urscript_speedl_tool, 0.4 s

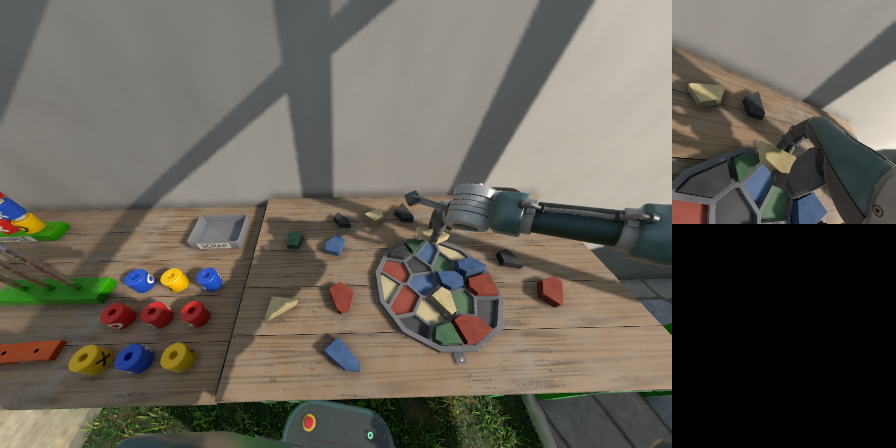R 265 474 392, -1 100 0, 38 0 92, 29, tips 15 25 124, 23 67 125, 6 70 125, -10 43 56, -22 42 51. Base. Camera 550, 0 74 67, 100 0 0

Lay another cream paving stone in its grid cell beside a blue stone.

speedl(in_tool([-0.138, 0.014, 0.037, 0.02, 0.00, 0.62]), a=5)
rq_move(219)
set_thumb([0.000, 0.000, 0.000])
set_index([0.000, 0.000, 0.000])
set_middle([0.000, 0.000, 0.000])
set_ring([0.000, 0.000, 0.000])
set_little([0.000, 0.000, 0.000])
set_base([0.000, 0.000, 0.000])
